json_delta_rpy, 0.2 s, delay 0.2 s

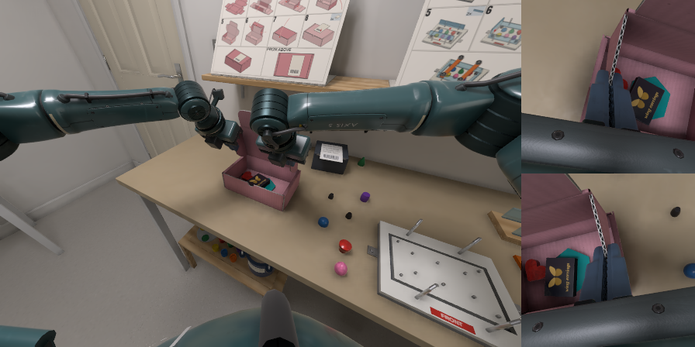R 512 -47 147, 54 -28 -79, -45 -89 1, 2. L 589 123 142, 56 -22 -80, -37 -93 1, 2. Base. Camera 115 6 411, 78 6 -62, 7 -100 0

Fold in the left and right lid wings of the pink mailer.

{"right": {"position": {"x": 0.2, "y": 2.9, "z": -7.2}, "rotation": {"roll": -1.6, "pitch": -3.3, "yaw": 3.2}, "grip": 0.00}, "left": {"position": {"x": -9.5, "y": 7.0, "z": -9.3}, "rotation": {"roll": -1.8, "pitch": -5.5, "yaw": 2.8}, "grip": 0.00}}
